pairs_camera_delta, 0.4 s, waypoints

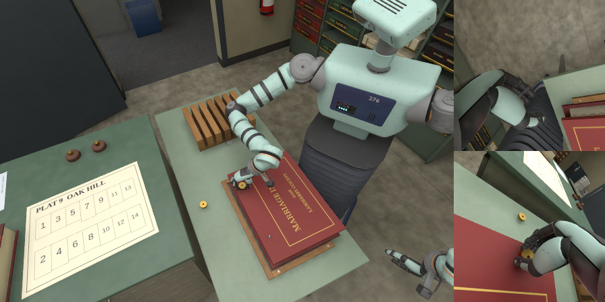R 61 140 939, 9 62 78, -100 3 9, 15, tips 18 26 103, 20 51 104, 3 58 105. L 452 287 652, -43 -8 90, -69 -61 -39, 30, tips 12 -18 104, 17 -60 105, 3 -60 105. Base. Camera 1736, -9 -62 -78

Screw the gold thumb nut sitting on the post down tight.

R: position x=-2 y=-3 z=+3 rotation rx=+0.4 ry=+0.6 rz=+0.0 grip=-15 thumb thumb_x=-1 thumb_y=+24 thumb_z=-9 index index_x=-3 index_y=-16 index_z=-6 middle middle_x=+1 middle_y=-14 middle_z=-4 | L: position x=+0 y=-2 z=+0 rotation rx=-0.1 ry=+0.0 rz=+0.0 thumb thumb_x=+0 thumb_y=+0 thumb_z=+0 index index_x=+0 index_y=+0 index_z=+0 middle middle_x=+0 middle_y=+0 middle_z=+0 | base forward=+0 left=+0 turn_left=+0.0
